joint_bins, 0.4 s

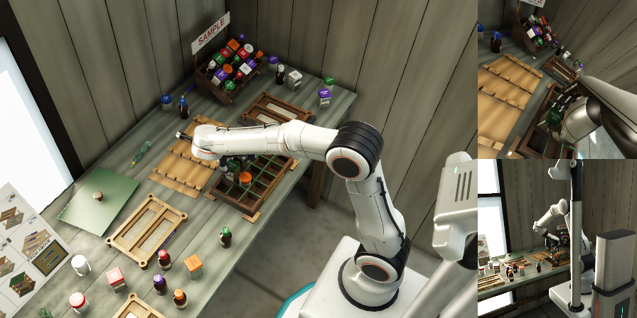R joints -4 17 105 -64 80 90, 591 -99 101, 0 -1 -100, 0 -100 1, 35, tips 21 38 176, 34 93 178, 8 94 177, -14 60 80, -31 59 73. Torso joints 447. Base. Camera 60 653 1288, 35 -52 -78, -83 -55 -1

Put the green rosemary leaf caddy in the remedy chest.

128 132 130 128 122 135 38 127 128 128 128 128 128 128 128 128 128 129 127 128 128 127 128 128 128 128
